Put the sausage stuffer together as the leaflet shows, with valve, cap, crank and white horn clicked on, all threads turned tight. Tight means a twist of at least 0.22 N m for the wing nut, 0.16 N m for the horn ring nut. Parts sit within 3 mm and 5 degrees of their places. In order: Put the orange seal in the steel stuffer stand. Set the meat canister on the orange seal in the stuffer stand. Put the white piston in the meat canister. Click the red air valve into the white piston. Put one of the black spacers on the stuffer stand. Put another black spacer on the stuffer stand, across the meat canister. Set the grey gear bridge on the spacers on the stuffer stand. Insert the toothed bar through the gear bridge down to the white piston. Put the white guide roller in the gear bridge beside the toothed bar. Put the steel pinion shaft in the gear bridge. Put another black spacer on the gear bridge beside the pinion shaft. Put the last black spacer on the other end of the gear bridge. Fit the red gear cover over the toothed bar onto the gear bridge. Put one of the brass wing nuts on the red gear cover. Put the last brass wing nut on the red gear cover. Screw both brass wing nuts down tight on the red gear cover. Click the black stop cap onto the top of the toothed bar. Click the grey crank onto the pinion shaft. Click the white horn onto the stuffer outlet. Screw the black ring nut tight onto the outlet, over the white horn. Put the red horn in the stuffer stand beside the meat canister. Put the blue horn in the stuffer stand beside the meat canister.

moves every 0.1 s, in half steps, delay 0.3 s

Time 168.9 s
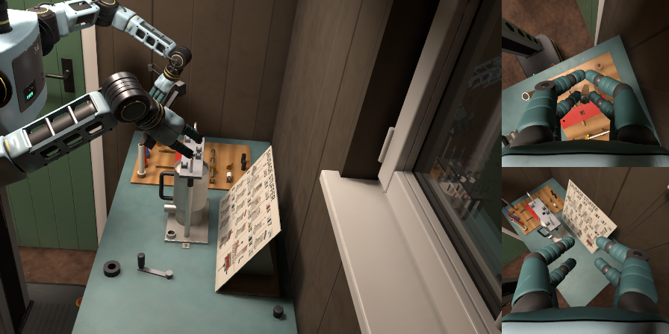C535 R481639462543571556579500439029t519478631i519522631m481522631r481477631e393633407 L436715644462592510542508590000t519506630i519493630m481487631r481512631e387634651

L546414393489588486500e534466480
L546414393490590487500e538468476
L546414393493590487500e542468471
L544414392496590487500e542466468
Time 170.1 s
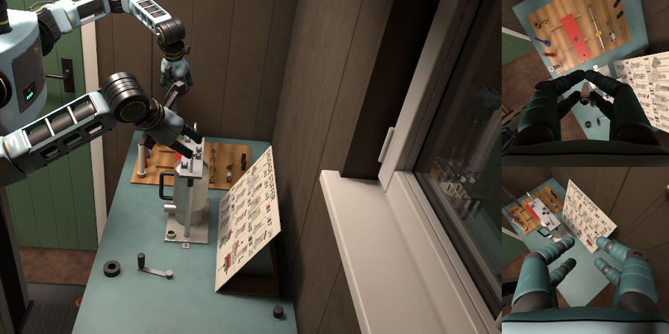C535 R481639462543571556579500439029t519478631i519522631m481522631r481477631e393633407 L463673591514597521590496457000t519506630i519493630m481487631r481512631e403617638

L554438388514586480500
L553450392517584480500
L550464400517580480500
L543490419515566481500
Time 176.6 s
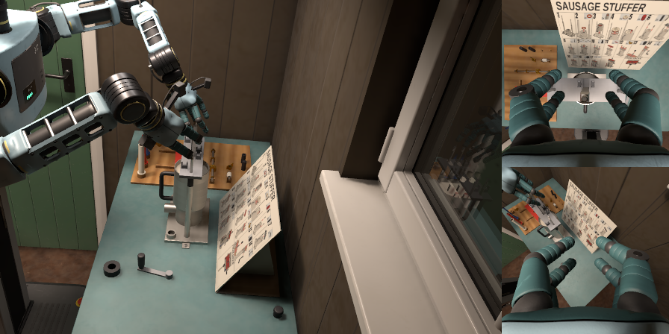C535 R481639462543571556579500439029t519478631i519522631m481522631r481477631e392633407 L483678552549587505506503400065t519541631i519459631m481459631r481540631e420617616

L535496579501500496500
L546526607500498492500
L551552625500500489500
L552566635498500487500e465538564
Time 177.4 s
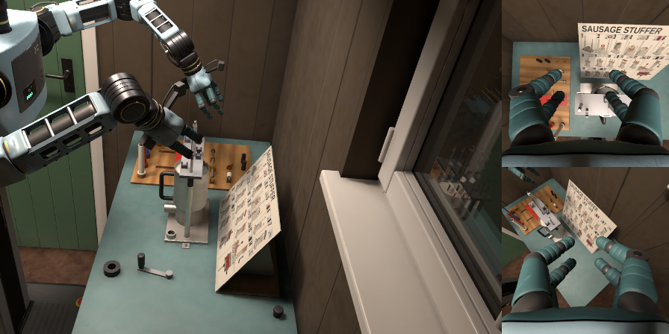C535 R481639462543571556579500439029t519478631i519522631m481522631r481477631e392633407 L494674575554584505506502400065t519541631i519459631m481459631r481540631e413619628

L538562633498502487500
L529550613498502490500
L518532582
L509516545500500494500
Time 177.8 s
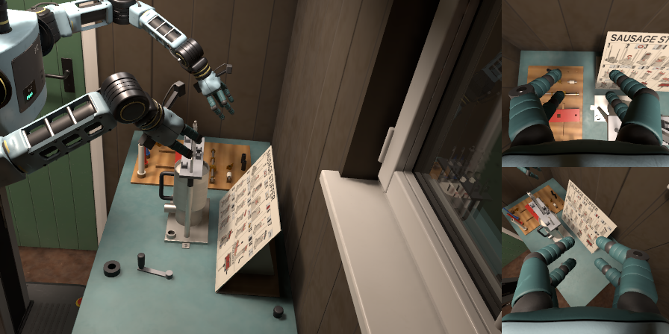C535 R481639462543571556579500439029t519478631i519522631m481522631r481477631e392633407 L503686598560580504506500400065t519541631i519459631m481459631r481540631e407626637

hold
L499500504
hold
hold
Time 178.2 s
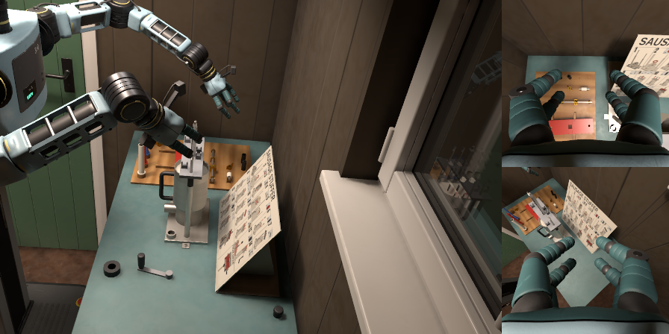C535 R481639462543571556579500439029t519478631i519522631m481522631r481477631e392633407 L507693613563577503505499400065t519541631i519459631m481459631r481540631e403631641

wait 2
L496498499
L497498497
L497498497
hold
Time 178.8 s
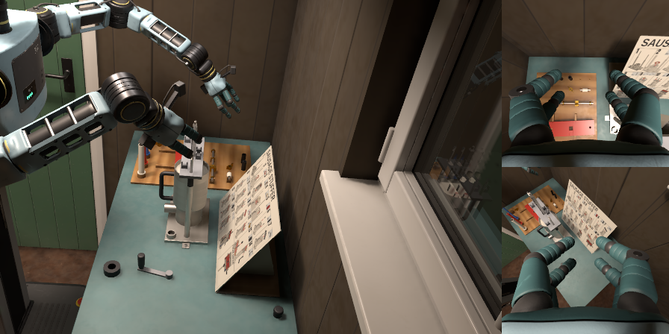C535 R481639462543571556579500439029t519478631i519522631m481522631r481477631e393633407 L507693614564577503505500400065t519541631i519459631m481459631r481540631e403631641

hold
hold
R497500500 L497502500
R497508500e504508501 L497508500e506502494
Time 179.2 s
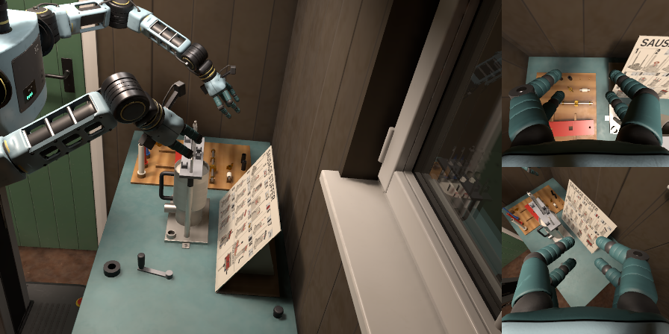C535 R481639462543571556579500439029t519478631i519522631m481522631r481477631e393633407 L507693613564577503505500400065t519541631i519459631m481459631r481540631e403631641

R497518500e504520501 L497518500e504514496
R497530500e504532501 L497530500e504528496
R497542500e504544501 L497540500e503544497
R496552501e504556501 L497552500e503554497
R496562501e504562501 L497562500e503562497
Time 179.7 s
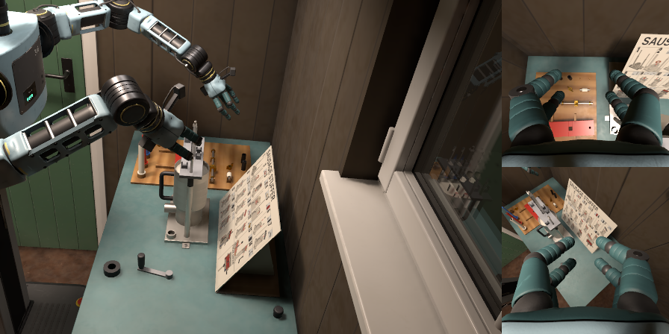C535 R481640462543571556579500439029t519478631i519522631m481522631r481477631e392634407 L507695613564577503505500400065t519541631i519459631m481459631r481540631e403631640

R497570500e500566500 L497572500e504568496
R497574500e500564500 L497574500e506568497
R497560500e501556501 L497560500e504558496
R499552501e504554501 L497552500e503554497
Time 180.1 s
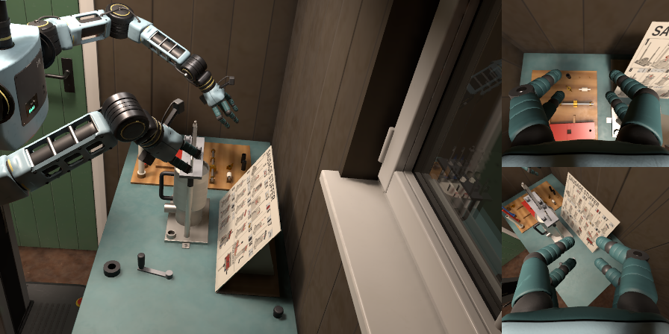C535 R481650462543571556579500439029t519478631i519522631m481522631r481477631e392642407 L507704613564577503505500400065t519541631i519459631m481459631r481540631e403639640

R496554501e504556501 L497554500e503556497
R496558501e504560501 L497558500e503560497
R497560500e504560501 L499558501e503562497
R499558501e504560501 L499558501e503562497
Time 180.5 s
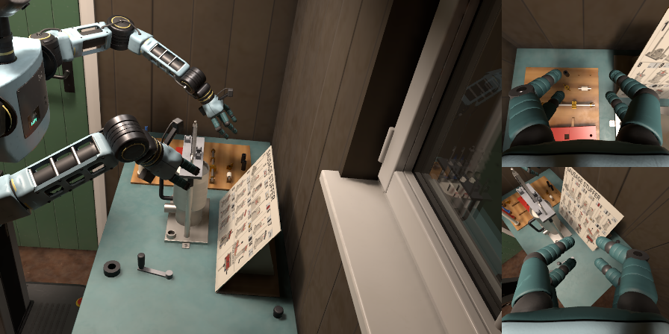C535 R481660462543571556579500439029t519478631i519522631m481522631r481477631e392652407 L507715613564577503505500400065t519541631i519459631m481459631r481540631e404649640

R497558500e504560501 L499558501e503560497
R497556500e504560501 L497556500e503560497
R497558500e504560501 L497558500e503560497
R497558500e504560501 L497558500e503560497
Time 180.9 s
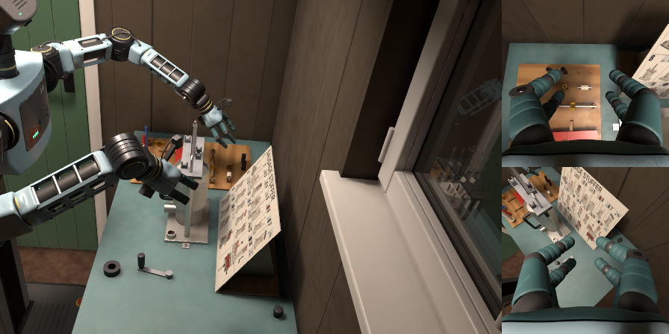C535 R481670462543571556579500439029t519478631i519522631m481522631r481477631e392662407 L507725613564577503505500400065t519541631i519459631m481459631r481540631e404659640

R499560501e504560501 L497560500e503562497
R499558501e504560501 L497558500e503562497
R497556500e504560501 L497556500e503560497
R497558500e504562501 L497558500e503560497
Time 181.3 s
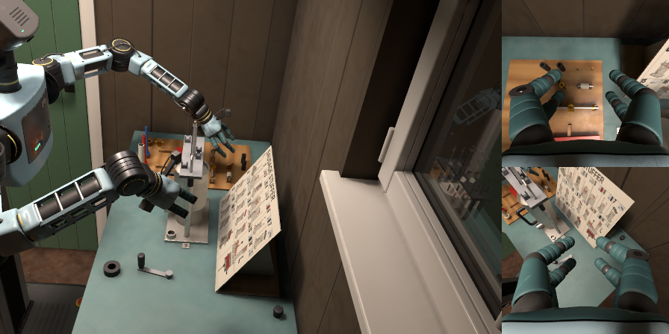C535 R481680462543571556579500439029t519478631i519522631m481522631r481477631e392672407 L507735613564577503505500400065t519541631i519459631m481459631r481540631e404669640

R497558500e504562501 L497558500e503560497
R497556500e504560501 L497556500e503560497
R497550500e506558503 L499550501e501558499
R497540500e507552504 L499540501e500550500
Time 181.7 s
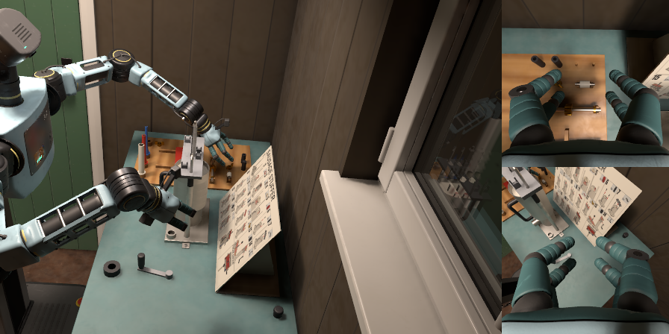C535 R481690462543571556579500439029t519478631i519522631m481522631r481477631e392682407 L507745613564577503505500400065t519541631i519459631m481459631r481540631e404679640

R499530501e507540504 L499530501e501538499
L497516500e501520499
Le501510499
R496502501 L497502500
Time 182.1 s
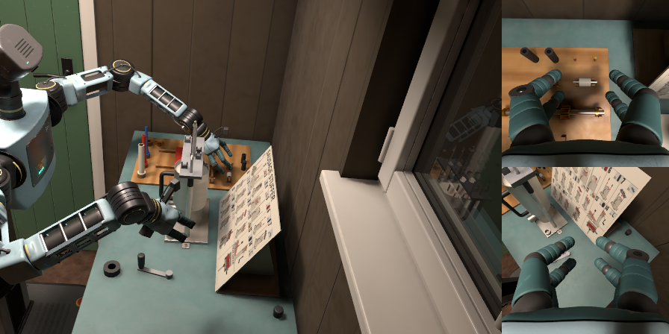C535 R481698462543571556579500439029t519478631i519522631m481522631r481477631e392691407 L507753613564577503505500400065t519541631i519459631m481459631r481540631e403689640

hold
hold
hold
L513516501
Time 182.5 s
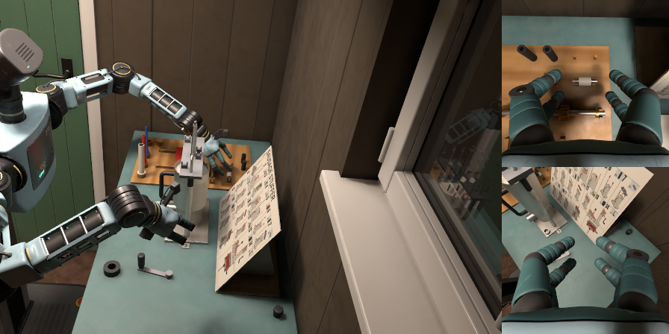C535 R481700462543571556579500439029t519478631i519522631m481522631r481477631e393694407 L507754613564577503505500400065t519541631i519459631m481459631r481540631e403691640

L525532503
L531542503
L530538501
L525532503
L521526501
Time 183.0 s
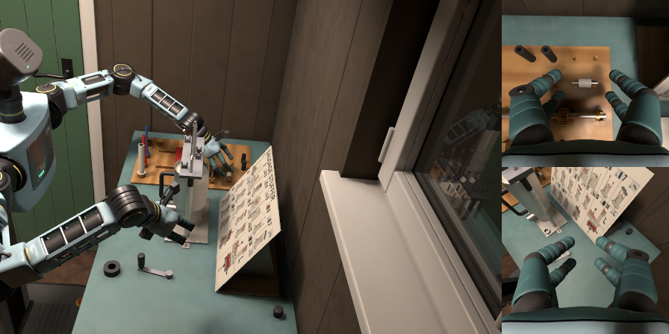C535 R481700462543571556579500439029t519478631i519522631m481522631r481477631e393694407 L509757613564577503505500400065t519541631i519459631m481459631r481540631e405692639

L513518501
hold
hold
hold
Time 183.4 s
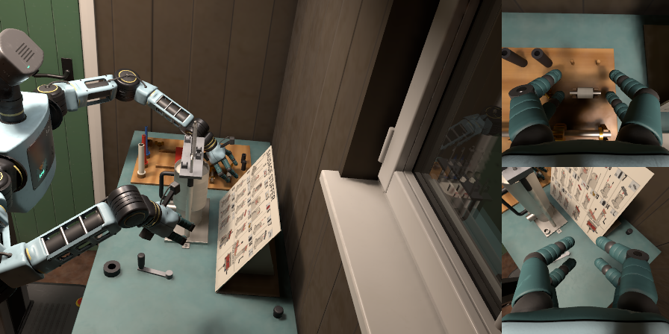C535 R481700462543571556579500439029t519478631i519522631m481522631r481477631e392694407 L514763614564577503505500400065t519541631i519459631m481459631r481540631e409696635

hold
Lt500489500i500511500m500511500r500490500
Lt500491499i500514499m500513499r500487499
L500498500t500497500i500504500m500503500r500497500
Lt500499500i500502500m500502500r500498500
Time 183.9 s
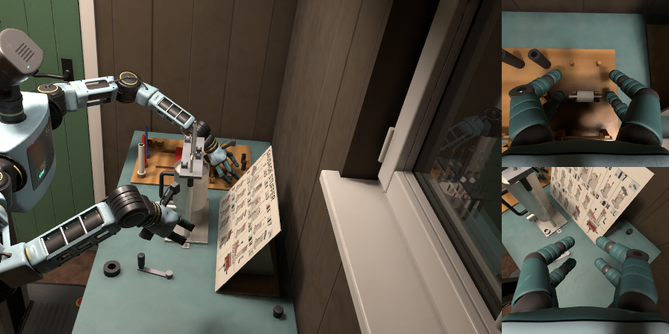C535 R481700462543571556579500439029t519478631i519522631m481522631r481477631e392694407 L515764614564577503505500400065t519541631i519459631m481459631r481540631e410696634

Lt500486497i500520495m500522495r500478495
L497498500t500471491i500539484m500541484r500459484
Lt500468487i500545476m500549475r500452475
Lt500510503i500486504m500501500r500499500
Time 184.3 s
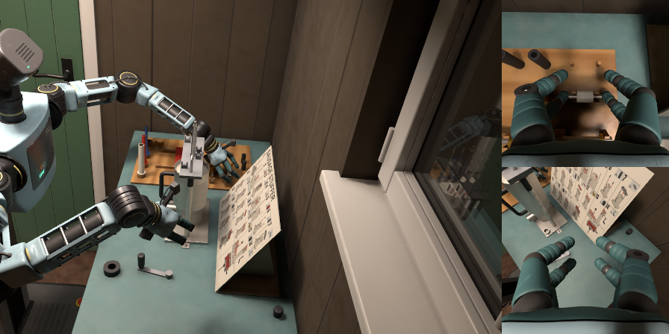C535 R481700462543571556579500439029t519478631i519522631m481522631r481477631e392694407 L515764614564577503505500400050t519534631i519468631m481466631r481534631e410696634

Lm500501500
hold
Lm500503500r500497500
Lm500504500
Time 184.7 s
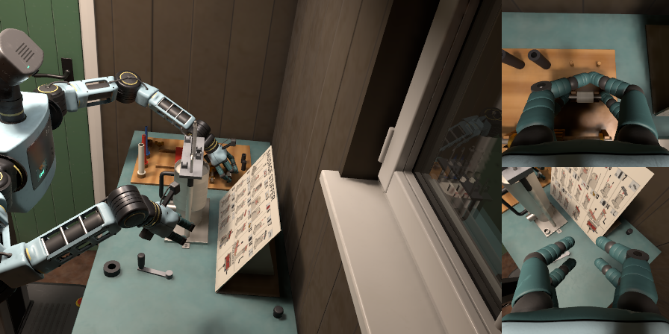C535 R481700462543571556579500439029t519478631i519522631m481522631r481477631e392694407 L515764614564577503505500400000t519511625i519498621m481469631r481531631e410696634

L497494500m500505500r500496500
L497484500r500495499
L497470500m500505499
L497456500m500506499r500494499
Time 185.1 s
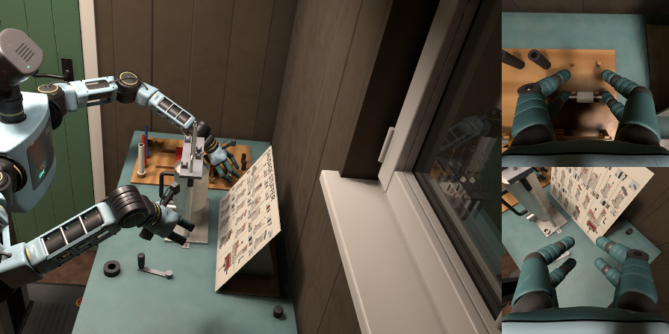C535 R481700462543571556579500439029t519478631i519522631m481522631r481477631e392694407 L515764614564577503505500400042t519530631i519471631m481467631r481533631e410696634

L497456500r500494499
L499470501r500493499
Lm500507499
Lr500492499
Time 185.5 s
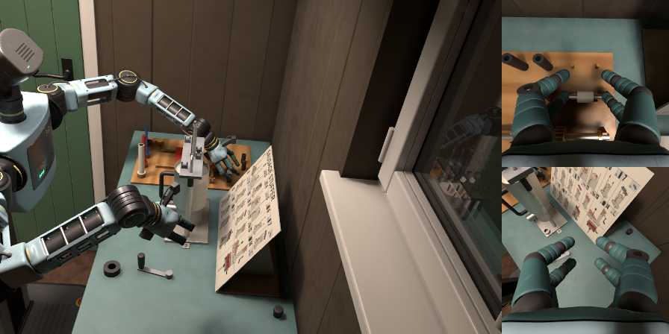C535 R481700462543571556579500439029t519478631i519522631m481522631r481477631e392694407 L515760614564577503505500400043t519530631i519471631m481468631r481532631e409695635

Lm500508499
L497498500
L497494497m500508498r500491499
L497470486499502501500m500509498
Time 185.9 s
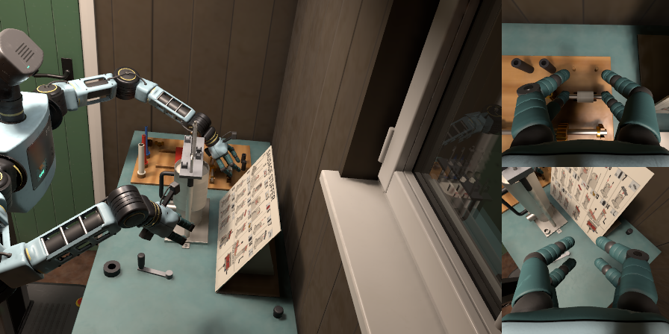C535 R481700462543571556579500439029t519478631i519522631m481522631r481477631e392694407 L515756614564577503505500400043t519530631i519471631m481468631r481532631e409694635

L495440470497502503500
L494406452496502504500r500490498
L491382435494502506500m500510498
L489366425492502506500e508442480
L488362418492502506500r500489498e512442473
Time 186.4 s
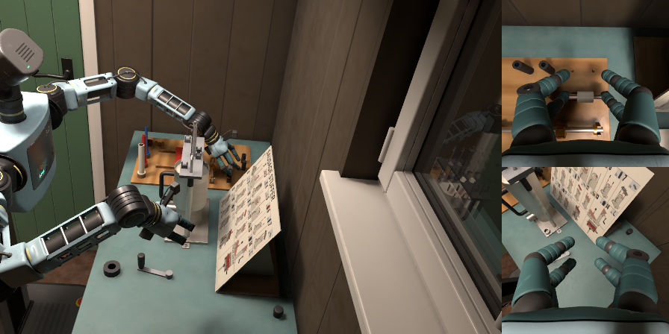C535 R481700462543571556579500439029t519478631i519522631m481522631r481477631e392694407 L515753612564577502505499400043t519530631i519471631m481468631r481532631e409692635

L486360414493502504500e517444466
L484362414m500511498e515444462
L481364411497502500500r500488498
L478368408m500512498
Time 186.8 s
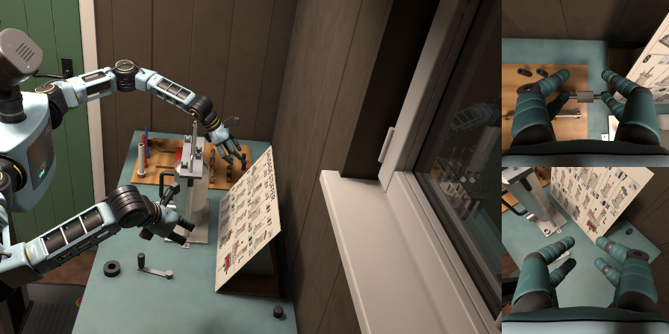C535 R481700462543571556579500439029t519478631i519522631m481522631r481477631e392694407 L514732600562579499504495400043t519530631i519471631m481468631r481532631e410684633

L475370405500500494500
L472374403503500491500r500487498
L466378400504498487500
L459384399505498483500m500513498
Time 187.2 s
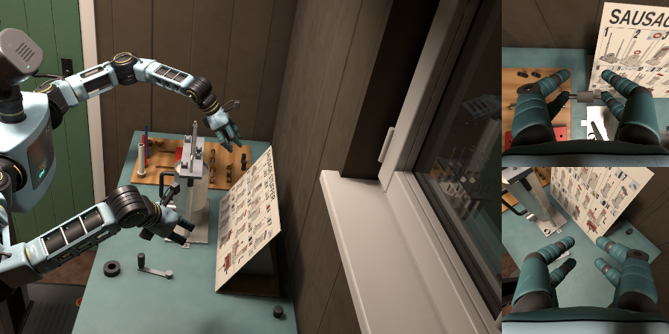C535 R481700462543571556579500439029t519478631i519522631m481522631r481477631e392694407 L511710586561579496503493400043t519530631i519471631m481468631r481532631e412674627

L449400400507498482500r500487498
L440422407505498480500r500486498
L434456424505498483500m500514498e484460476
L430490443504498484500r500486497
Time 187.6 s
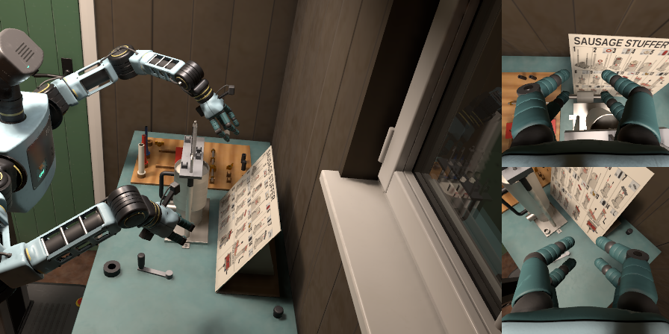C535 R481700462543571556579500439029t519478631i519522631m481522631r481477631e392694407 L507689569566575499503495400043t519530631i519471631m481468631r481532631e413665618

L428528465503498489500m500515498
L428558482503498491500r500485497
L443572495m500515497
L463572500500500497500m500516497
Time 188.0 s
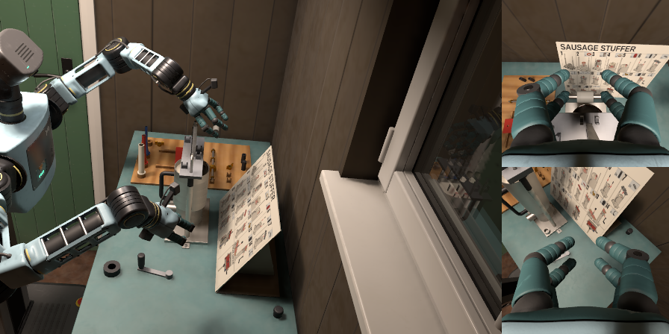C535 R481700462543571556579500439029t519478631i519522631m481522631r481477631e393694407 L497680555573568502504499400043t519530631i519471631m481468631r481531632e411658614

L482550502
L492526503r500485496
Lm500517496
Lr500484496
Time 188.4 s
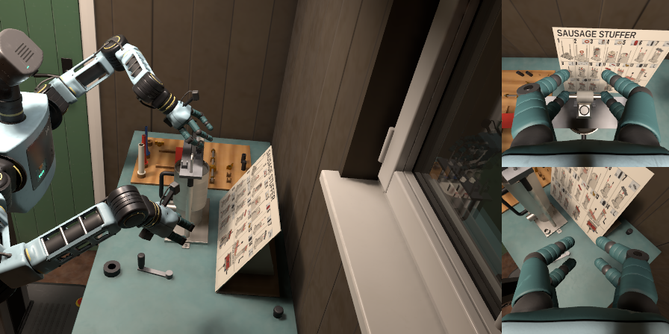C535 R481700462543571556580500439029t519478631i519522631m481522631r481477631e393694407 L487690552576564504505500400043t519530631i519471631m481468632r481531631e409658618

hold
Lm500517496
Lm500518496
hold
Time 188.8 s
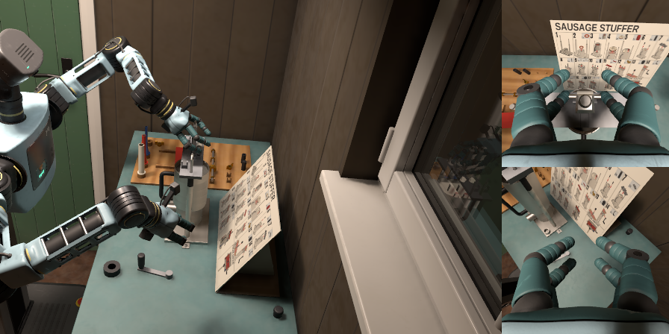C535 R481700462543571556579500439029t519478631i519522631m481522631r481477631e393694407 L486693552576564503505499400043t519530631i519471631m481468632r481531631e409659619

Lm500518495r500483496
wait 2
L499508504m500519495r500482496
L497518503501500499500
L497524503
L497524503
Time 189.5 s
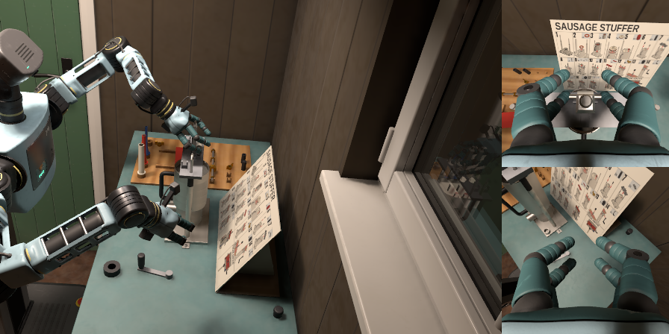C535 R481700462543571556579500439029t519478631i519522631m481522631r481477631e393694407 L487693552576565503505499400043t519530631i519471631m481469631r481531631e409659619

L497516503r500481496
Lm500520495
hold
hold
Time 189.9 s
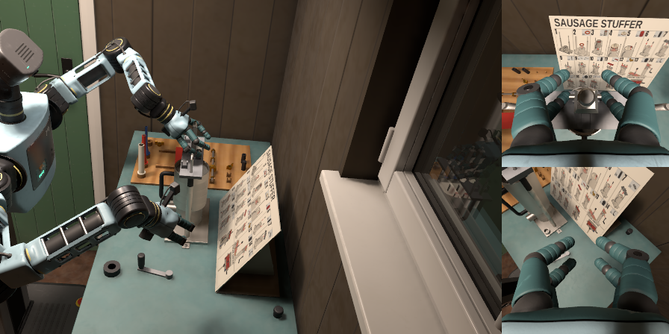C535 R481700462543571556579500439029t519478631i519522631m481522631r481477631e393694407 L487697553577564504505500400043t519530631i519471631m481469631r481531631e410660619

Lr500480495
hold
Lt500509500i500490500m500511497r500489498
Lm500510498r500491498
Li500492500m500508498r500492498
Lm500507498r500493498
Lm500506499r500494499
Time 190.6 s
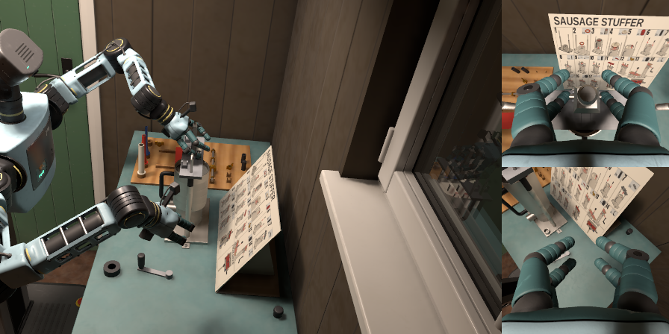C535 R481700462543571556579500439029t519478631i519522631m481522631r481477631e393694407 L487698553577564504505500400046t519531631i519469631m481469631r481532631e410661619

Lm500504499r500496499
Lm500503499r500497499
Lm500502500r500498500
Lm500501500r500499500
Lm500499500r500501500
Lm500499500r500501500
Lm500498500r500502500
Lm500496500r500503500
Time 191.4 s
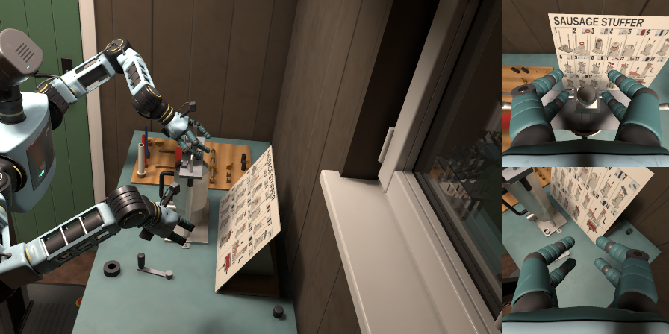C535 R481700462543571556579500439029t519478631i519522631m481522631r481477631e393694407 L487698553577564504505500400061t519539631i519462631m481467631r481533631e410661619

Lm500495501r500504501
L497490503r500504501
L499470501r500503500
L499462501
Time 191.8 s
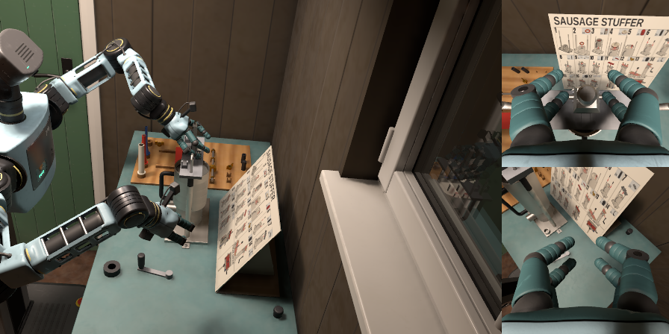C535 R481700462543571556579500439029t519478631i519522631m481522631r481477631e393694407 L486698553577564504505500400061t519539631i519462631m481465631r481535631e410661619

hold
L497486503
hold
L497498503
